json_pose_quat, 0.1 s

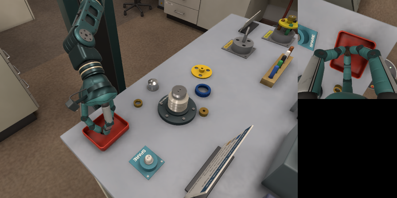R 494 -271 39, 31 -20 -93, -95 0 -32, 12, tips 0 -14 152, 13 7 152, -12 7 152. Base. Camera 831 -360 516, -53 40 -74, 62 79 -2
{"arm": {"position": [0.494, -0.271, 0.039], "rotation": [0.043, -0.684, 0.704, -0.183], "gripper": 0.012, "thumb": [0.000, -0.014, 0.152], "index": [0.013, 0.007, 0.152], "middle": [-0.012, 0.007, 0.152]}, "base": [0.000, 0.000, 0.000]}

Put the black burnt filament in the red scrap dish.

{"arm": {"position": [0.494, -0.271, 0.030], "rotation": [0.043, -0.684, 0.704, -0.184], "gripper": 0.000, "thumb": [0.000, 0.001, 0.144], "index": [-0.005, -0.003, 0.141], "middle": [0.006, -0.006, 0.140]}}
